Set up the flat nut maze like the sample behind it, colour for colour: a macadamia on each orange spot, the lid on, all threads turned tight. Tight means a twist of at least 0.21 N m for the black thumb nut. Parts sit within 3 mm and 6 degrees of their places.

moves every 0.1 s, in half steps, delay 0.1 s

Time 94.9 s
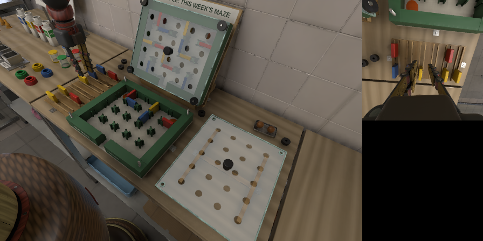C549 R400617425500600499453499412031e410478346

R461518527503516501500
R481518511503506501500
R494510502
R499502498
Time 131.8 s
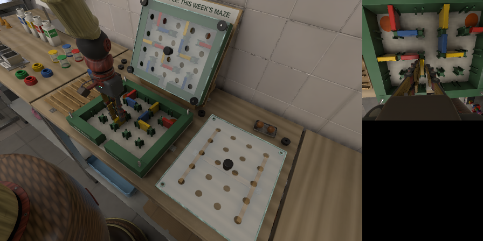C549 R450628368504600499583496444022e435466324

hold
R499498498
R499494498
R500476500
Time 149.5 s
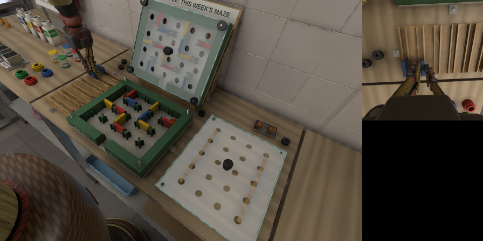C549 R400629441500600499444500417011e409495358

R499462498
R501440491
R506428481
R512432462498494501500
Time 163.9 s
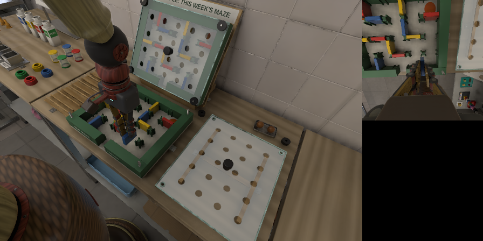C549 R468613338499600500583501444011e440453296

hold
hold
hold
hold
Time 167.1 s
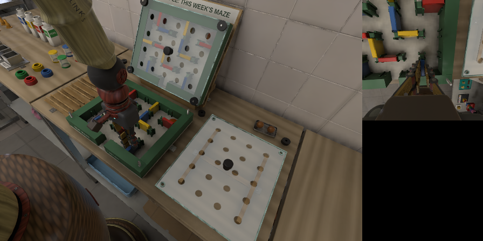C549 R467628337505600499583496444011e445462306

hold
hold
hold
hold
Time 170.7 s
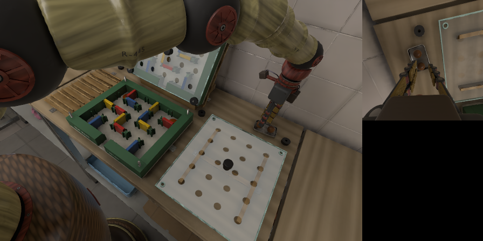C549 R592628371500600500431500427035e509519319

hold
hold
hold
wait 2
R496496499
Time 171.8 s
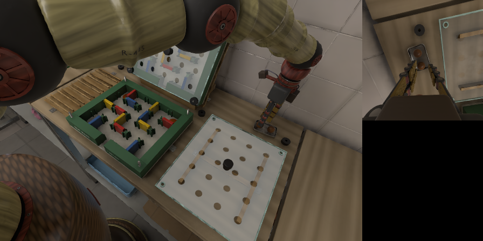C549 R591628371500600500432500427035e509519319

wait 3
R494506506
R494516513
R493526511
R496524506
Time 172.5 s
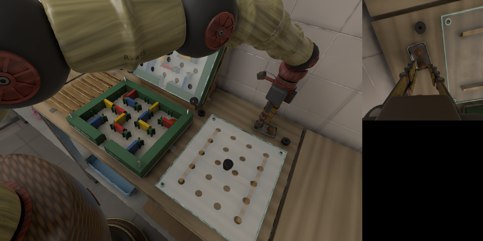C549 R591631373500600500432500427035e509521320

R496520501
R496512499
R495504498
hold
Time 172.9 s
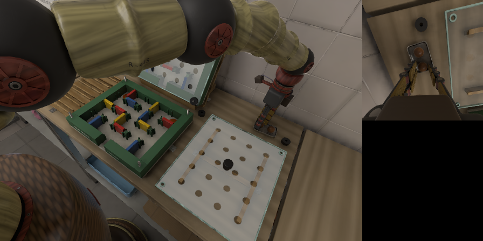C549 R591635374500600500432500427034e509525321

hold
R495502498498500501490
hold
hold
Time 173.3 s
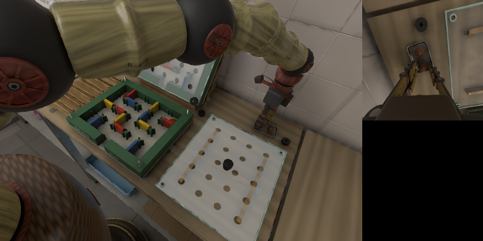C549 R591635374500600500432500427034e509525321

hold
hold
R494500496501500502494
hold
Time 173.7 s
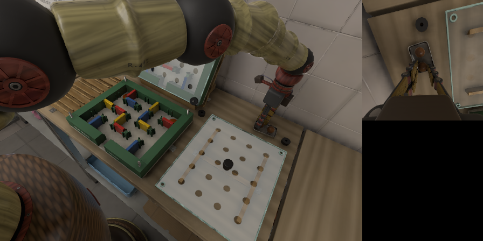C549 R591635374500600500432500427028e509525321

hold
R494488496498500501500
R492466496
R489434498
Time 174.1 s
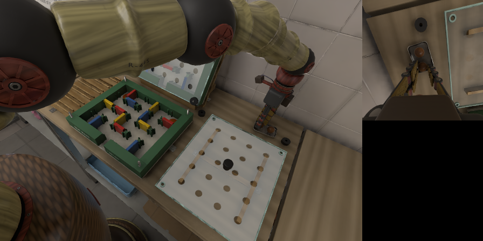C549 R591634374500600500432500427027e509525320

R478406497
R456402494
R429416491500500500500
R405440489502498499500
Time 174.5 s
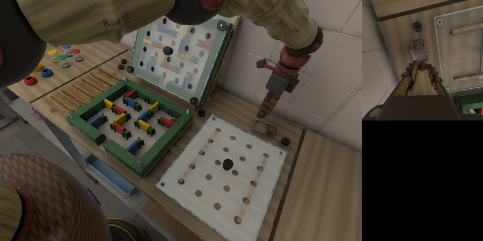C549 R585617373500600501432501427027e505509319

R385464487503498497500
R373484483503496497500
R369492482503496497500
R369494484504496499500
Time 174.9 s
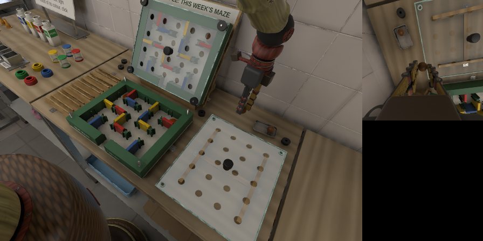C549 R561611369504600503433505426027e490486315

R369496484504496499500
R370498486505496496500
R369496495507496495500
R369496506507496495500
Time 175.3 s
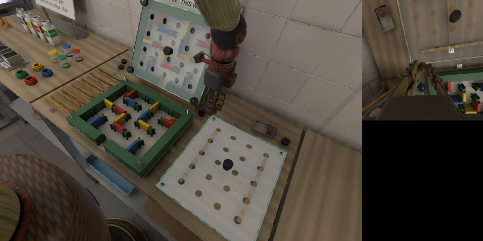C549 R533611366507599507436511424027e474471311

R372496522506496498500
R377498537506496498500
R382498550507494495500
R384498556507494495500
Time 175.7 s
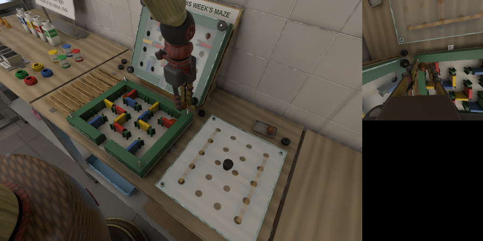C549 R506611372511599512438516423027e458464310

R385496559508496497500
R386496561508496497500
R386496563508496497500e448498533
R385496564508496497500
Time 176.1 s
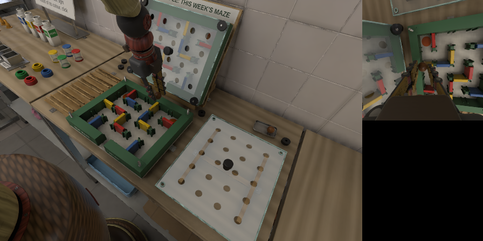C549 R482611384514597517442522422027e445462314

R386498563508496497500
R388506561507496495500
R393518559508496497500
R408534551506496498500
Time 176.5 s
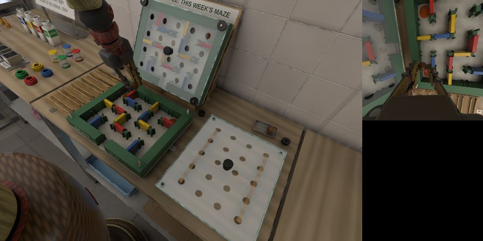C549 R458612398517596522445528421027e433463319

R434552536506496498500
R463556521
R486546507
R497528499503500501500
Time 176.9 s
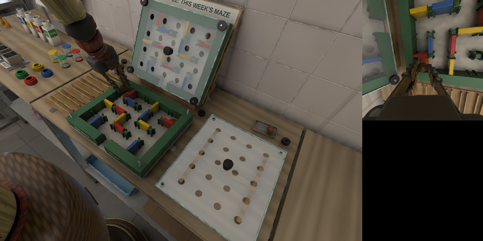C549 R445623405518595525447530421027e426472326

R501510497
hold
hold
hold
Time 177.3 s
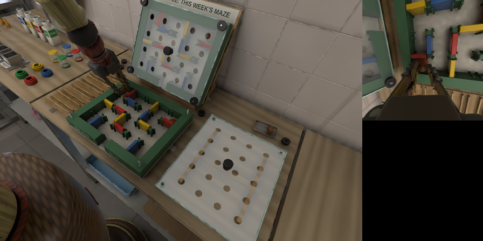C549 R445625404517595525447531421027e426475327

hold
hold
R503498497
R505498496
hold
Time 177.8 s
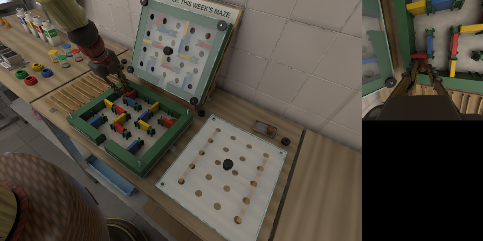C549 R445626405517595525447531421027e426475327

hold
R499496496
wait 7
R501498497
R499500498503496501500
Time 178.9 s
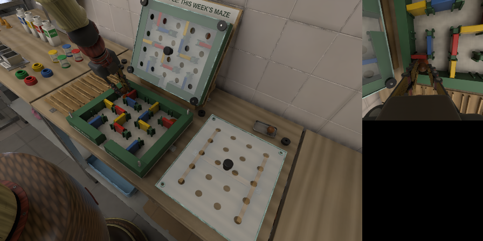C549 R445626405517595525447531421027e426475327

R499502498
R501506497
R502508499
R501508502
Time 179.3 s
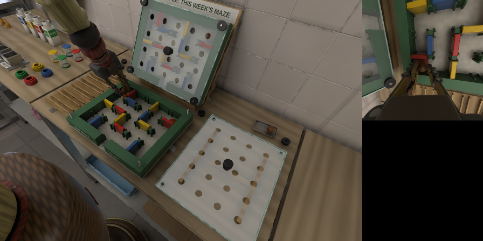C549 R446627405516595527448531420027e427475328

R499506503
R498506501
R500506500
R502506499
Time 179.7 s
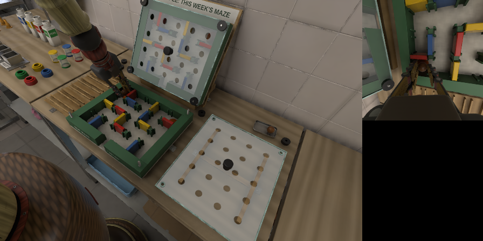C549 R446629406516595526448531421027e427477329

R502506499
R502506499
R502506499
R502506499
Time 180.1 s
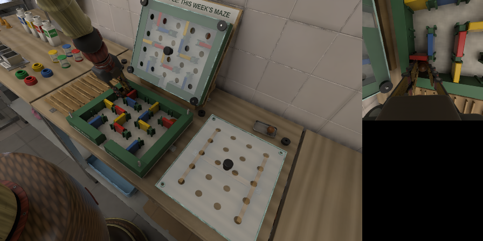C549 R446631406516595526448531420027e427479330

R502506499
R502504499
R500502500
hold
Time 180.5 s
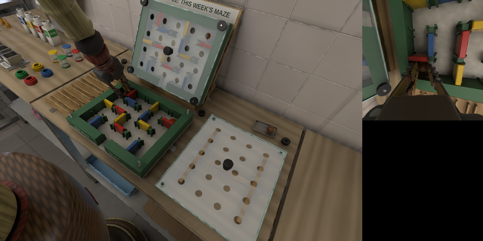C549 R446633407516595526448531420027e428481331

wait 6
R501496496500500500510
R501496496500500500504
hold
R499494498
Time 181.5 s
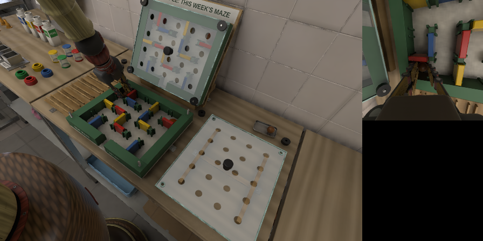C549 R446633407516595526448531420027e428481331

R499490496
R497484492
R497474491
R494466489
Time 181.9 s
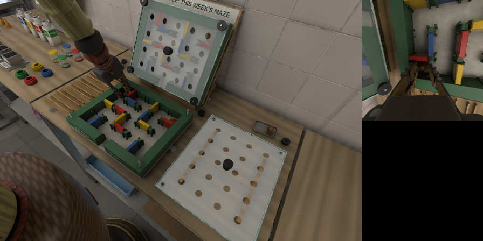C549 R446632407516595526448531420031e427480330

R493458487
R493458487
R493464487
R495476491
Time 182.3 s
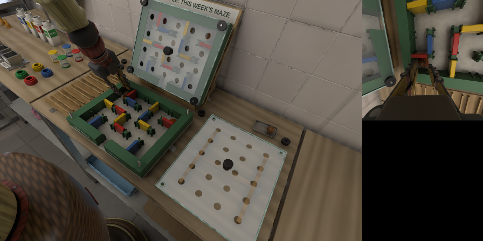C549 R445625404516595527448531421031e426474326

hold
hold
hold
hold
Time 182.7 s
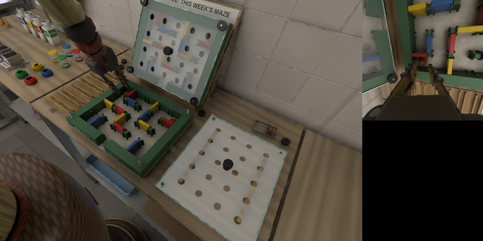C549 R444622404516595526448531420031e426472325

R501496496
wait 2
R501494497500500500503
R501476497
R508460493500498500500
